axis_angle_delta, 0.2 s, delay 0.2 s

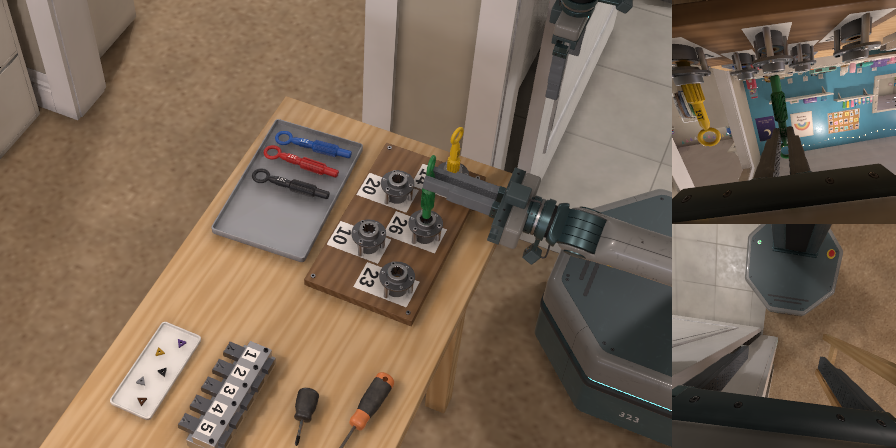R 362 1 781, 0 0 -100, 0 100 0, 128. L 446 519 951, 99 6 8, -6 100 0, 12. Camera 78 1678 2353, 26 -56 -78, -90 -43 0

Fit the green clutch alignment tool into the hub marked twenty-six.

right position: 0.0 0.0 0.0; rotation: 0.78 -0.62 0.07 0.1
left position: 0.0 0.1 -0.9; rotation: -0.13 -0.99 0.00 0.7; gripper: 0.0
